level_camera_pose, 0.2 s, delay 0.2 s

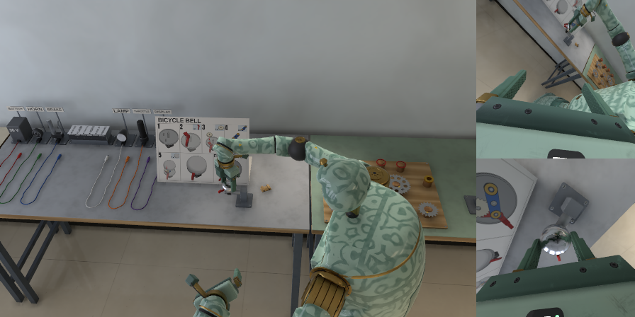R -113 1337 1300, 0 100 0, 62 0 -78, 57. L -115 1123 698, 2 59 80, 87 -40 27, 110. Base. Camera 1433, -4 67 74, 100 5 0
R472834575500600500562500422057 L471781425502559580587460527110 B500500500

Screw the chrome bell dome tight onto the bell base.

R472834575500600500480500402052
